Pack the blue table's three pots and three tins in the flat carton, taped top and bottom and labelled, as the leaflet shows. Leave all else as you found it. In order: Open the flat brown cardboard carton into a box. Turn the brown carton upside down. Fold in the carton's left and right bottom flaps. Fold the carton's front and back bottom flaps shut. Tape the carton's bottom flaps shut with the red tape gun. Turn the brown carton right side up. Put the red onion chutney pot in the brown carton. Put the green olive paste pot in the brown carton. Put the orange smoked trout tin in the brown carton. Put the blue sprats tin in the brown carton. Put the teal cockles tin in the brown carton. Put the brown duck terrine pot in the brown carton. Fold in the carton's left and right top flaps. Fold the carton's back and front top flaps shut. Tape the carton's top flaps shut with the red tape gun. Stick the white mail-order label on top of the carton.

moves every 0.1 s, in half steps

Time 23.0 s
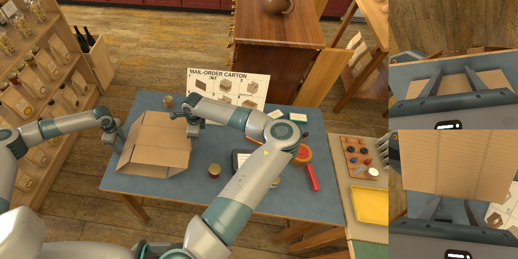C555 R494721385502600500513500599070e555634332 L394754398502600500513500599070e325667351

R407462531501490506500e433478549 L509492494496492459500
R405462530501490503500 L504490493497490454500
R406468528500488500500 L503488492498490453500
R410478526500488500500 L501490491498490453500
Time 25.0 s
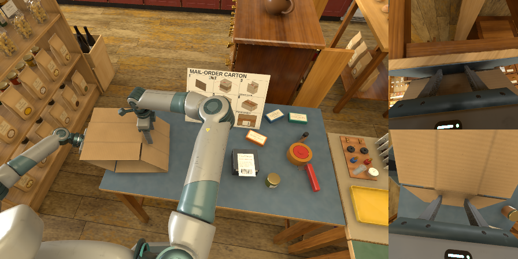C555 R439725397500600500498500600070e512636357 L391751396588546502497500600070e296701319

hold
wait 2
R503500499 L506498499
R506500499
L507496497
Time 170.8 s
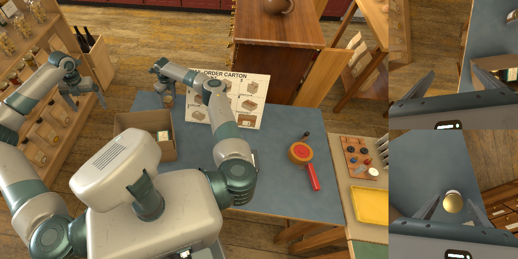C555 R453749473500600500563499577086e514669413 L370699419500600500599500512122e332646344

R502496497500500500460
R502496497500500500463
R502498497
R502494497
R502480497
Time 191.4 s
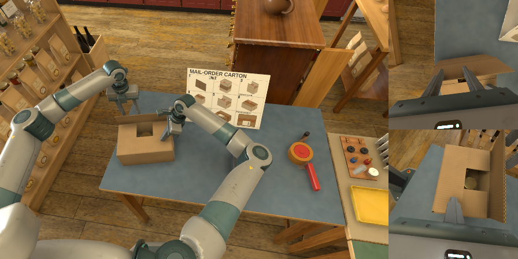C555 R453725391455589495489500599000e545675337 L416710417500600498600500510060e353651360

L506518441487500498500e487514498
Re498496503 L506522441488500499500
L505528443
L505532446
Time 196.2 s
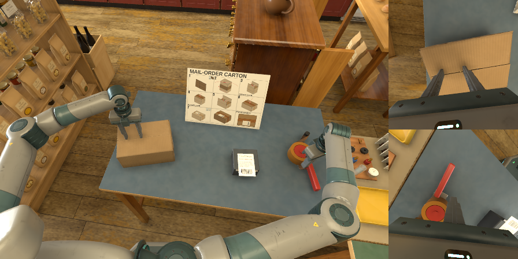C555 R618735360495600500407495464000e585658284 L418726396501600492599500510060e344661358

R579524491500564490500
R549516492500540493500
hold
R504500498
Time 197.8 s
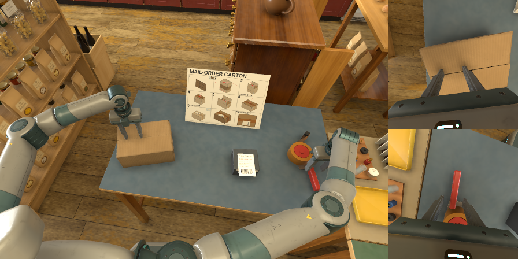C555 R632741359500600500400500500060e583661289 L418726396501600492599500510060e344662358

R496556502e486522534
R497556501500500500500
R498548499
R497532498
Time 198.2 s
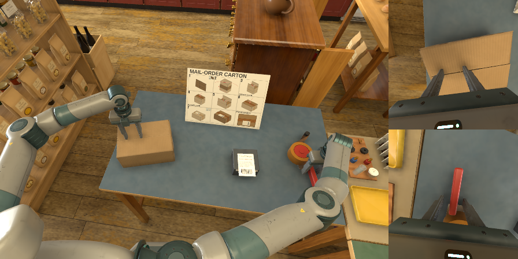C555 R632752359500600500400500500060e581665293 L418726396501600492599500510060e344661358

R498520496
hold
hold
R497498498
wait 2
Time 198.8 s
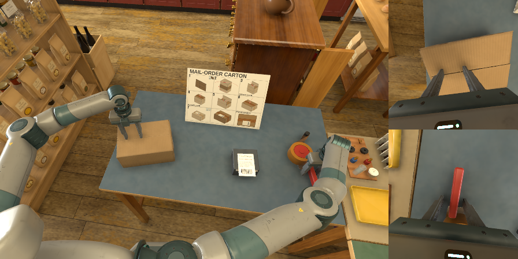C555 R632755359500600500400500500060e581667293 L418726396501600492599500510060e344661358

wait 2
R495496497
R494496498
R494496498
hold
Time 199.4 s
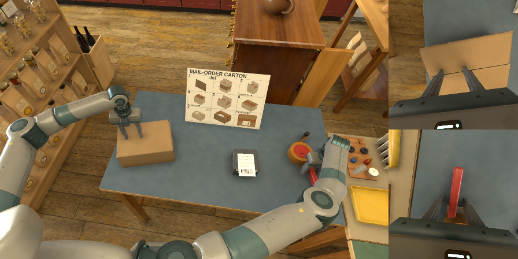C555 R632755359500600500400500500060e581666293 L418726396501600492599500510060e344661358

hold
hold
R497496498500500500460
R498496496500500500460
R497496498500500500460
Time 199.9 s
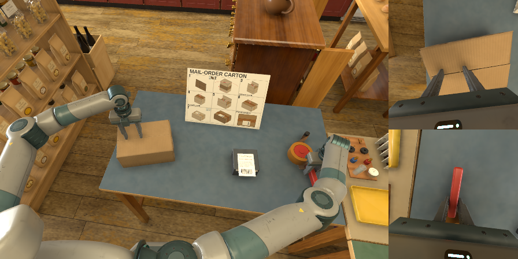C555 R632754359500600500400500500022e581666293 L418726396501600492599500510060e344661358

R497496498500500500473
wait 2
R497488498
R498472496
R494452501502496497500
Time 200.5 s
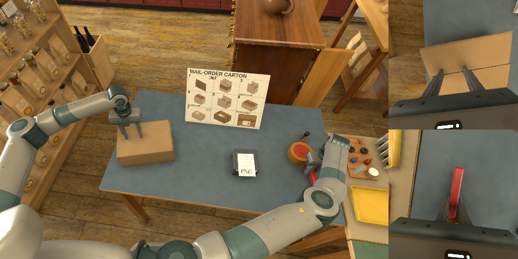C555 R632753359500600499400500500022e581666293 L418726396501600492599500510060e343661358

R489434509505488489500 L498504496498502499500
R478428521507474478500
R466432535509460465500
R457438546511450455500
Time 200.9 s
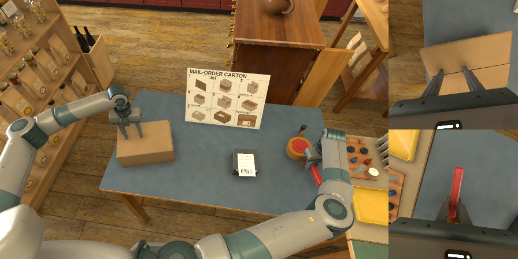C555 R629743363513599502402513486022e585660285 L418726396501600492600500510060e343661358

R450438553513442449500
R446436558513438446500
R443432563513434446500
R442432564511434445500
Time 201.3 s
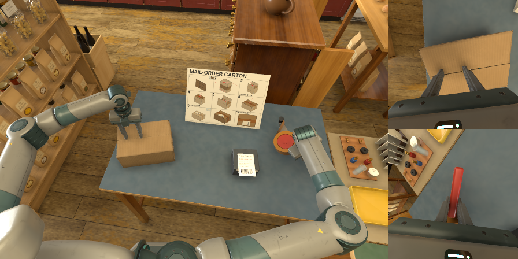C555 R621732373543589518424546454022e587657276 L418726396501600492600500509060e343661358

R439432565512434443500
R437432564512436443500
R436432563512436443500
R434432562512436443500
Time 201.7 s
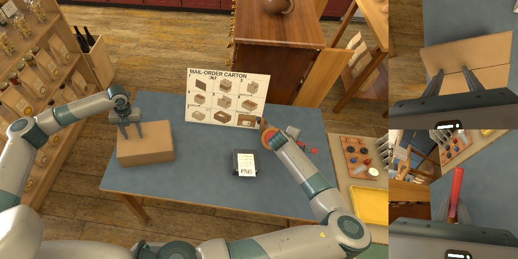C555 R610720385559567544469570435022e588657274 L418726396501600492600500509060e344661358

R430434561512434443500
R427438557512434443500
R423442554512434443500
R420446547512436443500
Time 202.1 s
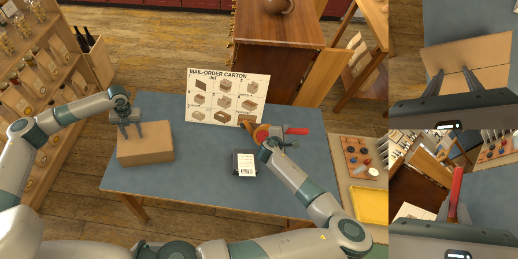C555 R598710397555542572524575438022e588657271 L418726396501600492600500509060e344661358

R417454540511438445500
R416460535510440446500
R414462531511438445500
R409466528509436443500
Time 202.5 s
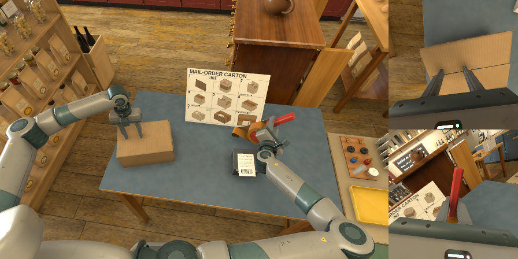C555 R583702404534520592569561461022e589658268 L418726396501600492600500509060e344661358

R405470523510436442500
R401474518510436442500
R393476515511440445500
R385480514506448451500e499502519
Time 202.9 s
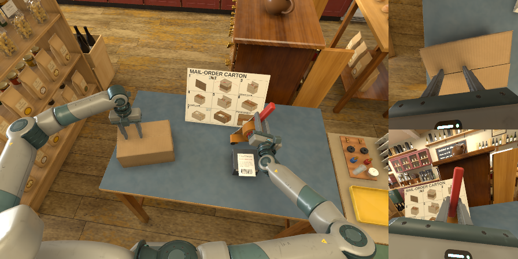C555 R567698408504508600593536493022e589658267 L418726396501600492600500509060e344661358

R370478511505464467500e495506533
R359474508504482483500e492508548
R350478504
R349480502501498498500
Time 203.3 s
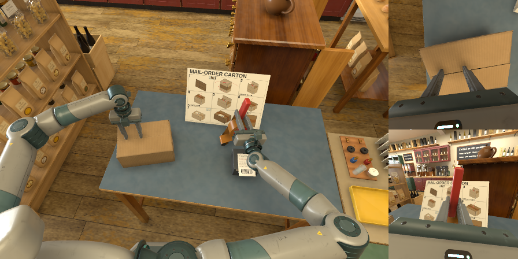C555 R541695411486507599598518513022e588659274 L418726396501600492600500509060e344662358

R349484499
R350486497500498500500e471522589
R348488496e463520601
R351490496
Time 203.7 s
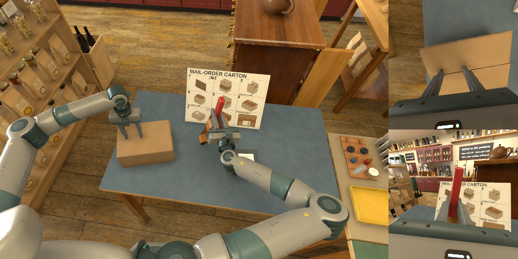C555 R514693411485507599598517513022e583663289 L418726396501600492600500509060e344662358

R356492495
R371494495
R405494494e454522575
R441494494e470510547
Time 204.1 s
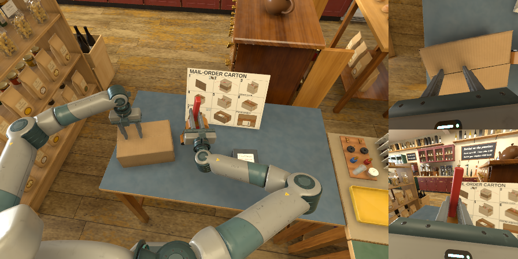C555 R491693411485507599598517513022e574668307 L418726396501600492600500509060e344661358

R473496494
hold
R497496498
hold
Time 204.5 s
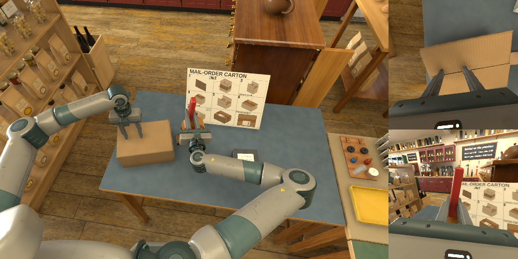C555 R487693410485507599597518514022e573669309 L418726396501600492600500509060e344662358

hold
R488494497503500502500 L499506497
R480494494507500504500
R471494493504500508500 L499508497
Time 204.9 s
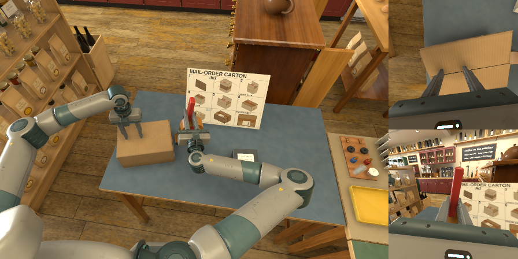C555 R485692410485504599597519514022e572670310 L418726396501600492600500509060e344662358

R468496493502500508500
R470496494500500507500
R475494495500500507500
R480476494
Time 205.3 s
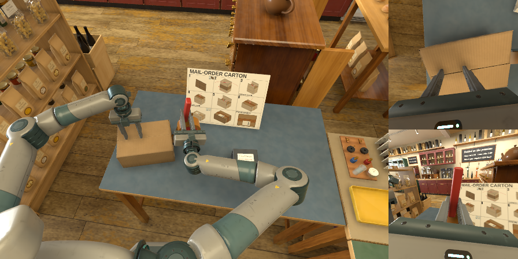C555 R482692410485504599597519514022e569672313 L418726396501600492600500509060e344662358

R486456495e499480509
R488438497499498509500e503468507
R491430496e504462505
R488432497499498504500 L499508497
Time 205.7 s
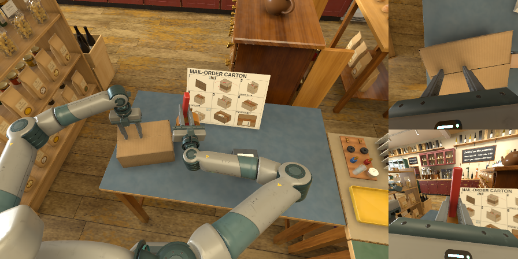C555 R481682409485504599597519514022e570667314 L418726396501600492600500509060e344662358

R486436495501500503500
R475450495500500500500
R468464493501500498500
R464482493502500497500
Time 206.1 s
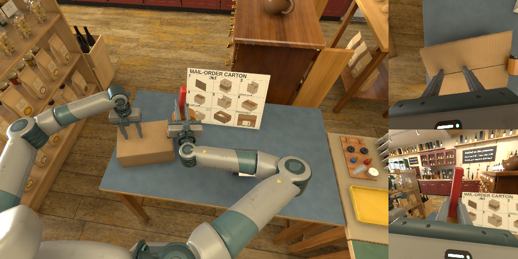C555 R477674409485504599597518514022e568663317 L418726396501600492600500509060e344662358

R467492495503500495500
R468502493501500491500
R466504494502500487500e473496533
R456504490502500482500
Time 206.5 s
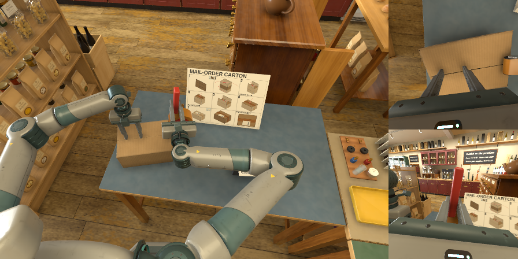C555 R472675408485504599598512514022e564663322 L418726396501600492600500509060e344662358

R449498490501500484500
R460502492501500488500
hold
R494502498
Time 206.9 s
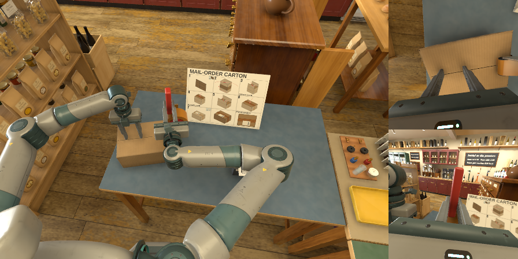C555 R466674407486504599599507514022e558663328 L418726396501600492600500509060e344662358

hold
hold
R476500496500500490500 L499496497
R452498492502500482500e458492541 L496484499
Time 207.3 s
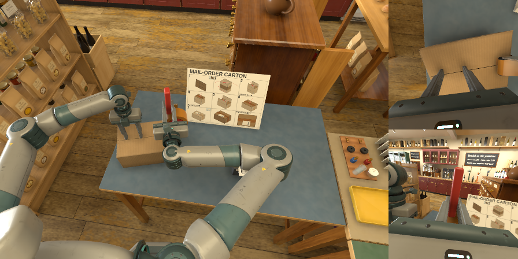C555 R464674407486504599599504514022e558663329 L418726396501600492600500509060e344662358

R429496488502500475500e432490561 L479462517498498499500
R421496485504500473500e423490564 L457444539500494500500
R416498484503500471500e416490564 L440436556500492500500
R415502483504498469500e409492559 L439440562500492500500
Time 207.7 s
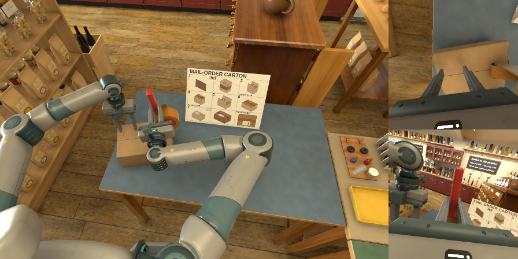C555 R450673405487504599598487514022e545661340 L411717404501600491599500513060e342657358

R405508484506498463500e397486563 L451450566
R394514481508498457500e377488564 L466462564
R385522480506500451500e363486564 L478470560
R379528479506500451500e351490556 L485476558
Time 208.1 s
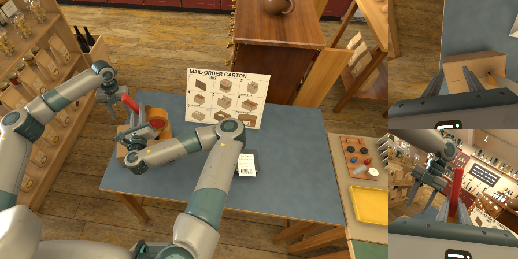C555 R434674403487503599592462513022e524658352 L405711414502600491599500514060e345651359

R372540479506500451500e342494548 L497488544
R368548478506498451500e337504534 L509498530
R367556475506498451500e339506524 L517506518
R370556475506498456500e347512512 L521508512
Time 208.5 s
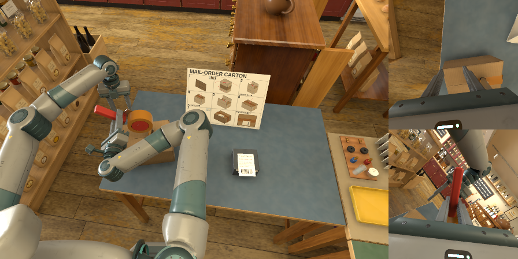C555 R408683399488502599570429510022e495655360 L406710421501600491599500514060e352650360

R373552477505500465500e352520501 L528514505
R378546477503500471500e363526492 L537518496
R382540478501500477500e375524485 L545522487
R386534479501498484500e384522479 L550524480
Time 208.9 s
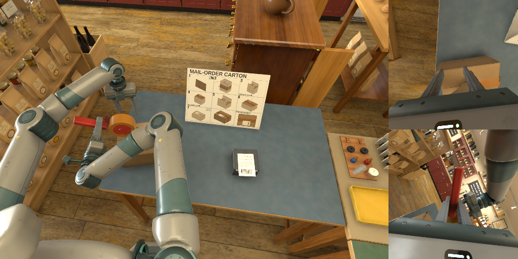C555 R386691396490502599552415507022e468658359 L413714421501600491599500514060e358651360

R391526479500498490500 L555530472
R395520480499498494500 L558536464
R403514483498498499500 L557542459
R410508483e427522472 L554544459
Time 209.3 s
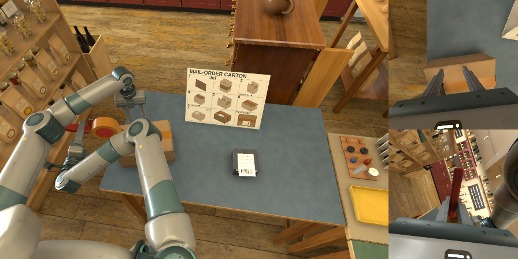C555 R367694393489502599545411506022e449661355 L423721415501600491599500514060e361656360

R425504486e438514475 L537544470
R437502486500500507500e446516476 L520538485
R451502491499500504500e465530481 L506526494
R460504492e481544485 L502516497
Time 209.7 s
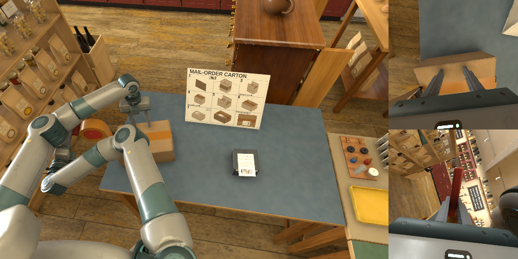C555 R355695391489501599544411506022e438663350 L426726412501600492599500514060e363660360

R475506495e491546489
R489510498e502538494
R500514500502500497500e505532496
R506522499e509536497
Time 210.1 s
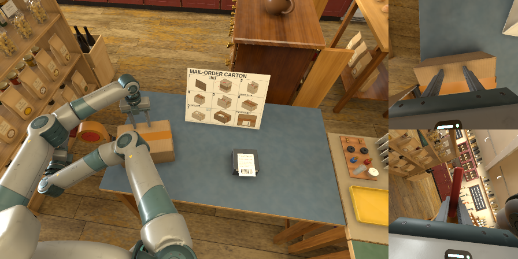C555 R353697391489502599546412507022e437671348 L426726412501600492599500514060e363660360

R510528500e515546496
R512534501e519560493
R513534502501500503500e524566492
R518528502499500509500e530568491
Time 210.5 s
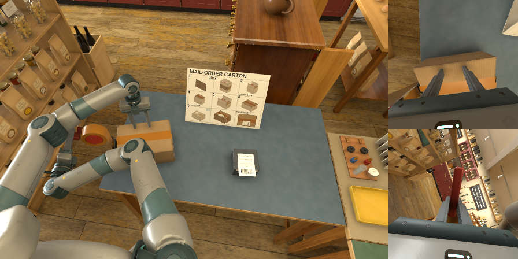C555 R354703391489502599547412507022e440681347 L426726412501600492599500514060e363660360

R534504504498500521500e548568496
R552480506496500531500e564556505
R565460508495500540500e573536513
R570450511495502543500e574518516
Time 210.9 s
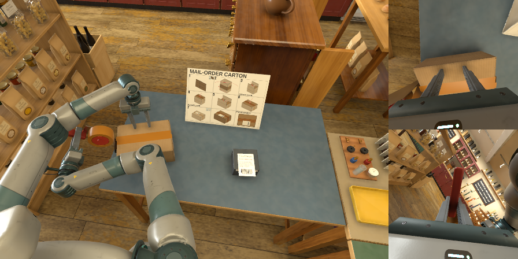C555 R363701392488503599567426511022e451691347 L426726412501600492599500514060e363660360

R568450510496502541500e566510516
R558456508498502535500e557508512
R529474503e527502506
R496490499501502498500e490494500
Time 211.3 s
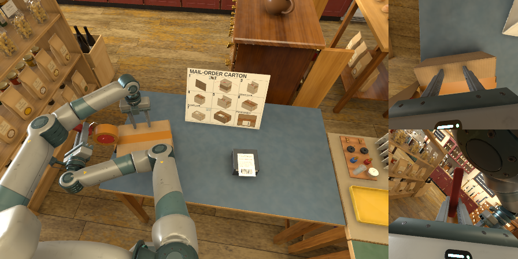C555 R371695393488503599581442512022e461694349 L426726412501600492599500514060e363660360

R454506493505500479500e451486494
R427516487507500468500e425482486
R421520485505500467500e421484481
R432516486504500473500e431486480
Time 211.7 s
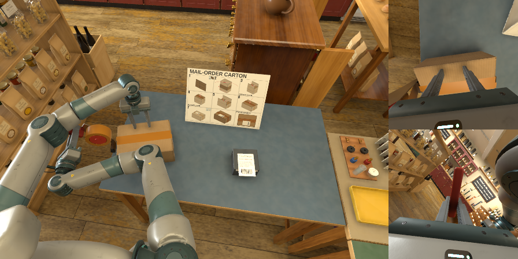C555 R359698392489502599570429509022e449691347 L426726412501600492599500514060e363660360

R458508491501498484500
hold
hold
hold
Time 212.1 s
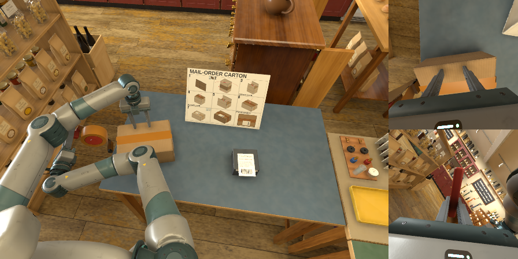C555 R355699391488502599566426510022e444690345 L426726412501600492599500514060e363660360

hold
hold
R504496498
R507498500
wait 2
